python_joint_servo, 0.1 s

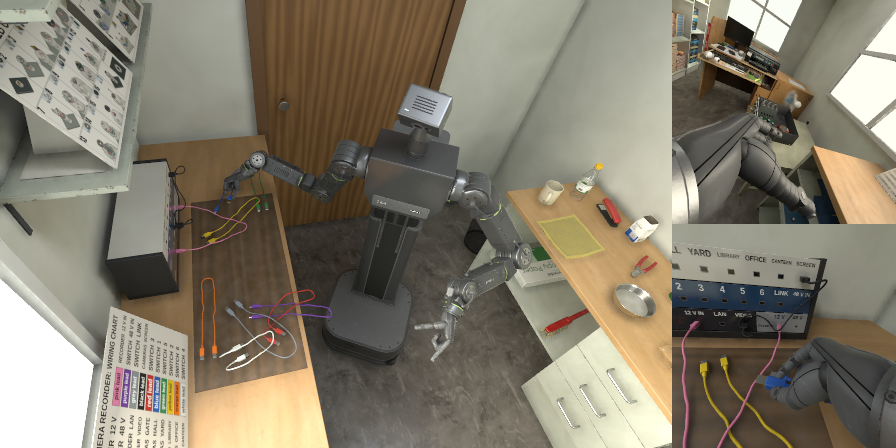R joints -20 14 96 91 54 -69 3, 77 -685 94, 56 5 -82, 12 -99 2, 2, tips 13 30 104, 17 50 105, 6 38 52, -8 36 47, -19 35 43. L joints -2 47 -21 128 3 -43 125, 500 180 201, 56 -74 -37, -76 -64 11, 61, tips 13 11 103, 13 -88 104, 5 -37 62, -8 -34 56, -18 -32 50. Torso joints 809. Base. Camera 1058 -15 1282, -64 -13 -76, -29 95 8
right.servo_j([-0.356, 0.237, 1.667, 1.596, 0.938, -1.205, 0.054])
right.gripper.move(0.002)
right.move_thumb(0.013, 0.030, 0.104)
right.move_index(0.017, 0.050, 0.105)
right.move_middle(0.006, 0.038, 0.052)
right.move_ring(-0.008, 0.036, 0.047)
right.move_little(-0.019, 0.035, 0.043)
left.servo_j([-0.029, 0.815, -0.367, 2.232, 0.045, -0.743, 2.179])
left.gripper.move(0.061)
left.move_thumb(0.013, 0.011, 0.103)
left.move_index(0.013, -0.088, 0.104)
left.move_middle(0.005, -0.037, 0.062)
left.move_ring(-0.008, -0.034, 0.056)
left.move_little(-0.018, -0.032, 0.050)
torso.move(0.809)
base.move(0.000, 0.000, 0.000)

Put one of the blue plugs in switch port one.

right.servo_j([-0.319, 0.092, 1.656, 1.882, 0.786, -1.218, 0.322])
right.gripper.move(0.000)
right.move_thumb(0.017, 0.054, 0.093)
right.move_index(0.018, 0.026, 0.093)
right.move_ring(-0.009, 0.036, 0.048)
right.move_little(-0.018, 0.035, 0.044)
left.servo_j([-0.028, 0.815, -0.368, 2.231, 0.046, -0.742, 2.179])
left.gripper.move(0.060)
left.move_thumb(0.013, 0.010, 0.103)
left.move_index(0.013, -0.089, 0.104)
left.move_ring(-0.009, -0.034, 0.055)
